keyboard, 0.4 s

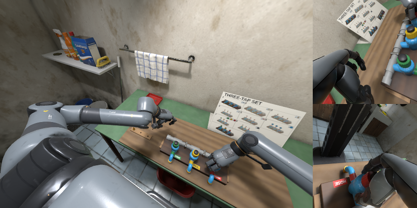R 306 599 166, 0 100 3, -97 1 -25, 48, tips 17 15 123, 27 80 125, 6 79 124, -13 40 66. L 54 521 358, 0 100 1, -90 0 -43, 22, tips 18 -20 108, 26 -73 109, 6 -44 75, -13 -40 66. Base. Camera 703, 0 70 72, 100 0 0

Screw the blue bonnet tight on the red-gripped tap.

R> a2 q43 L> x1
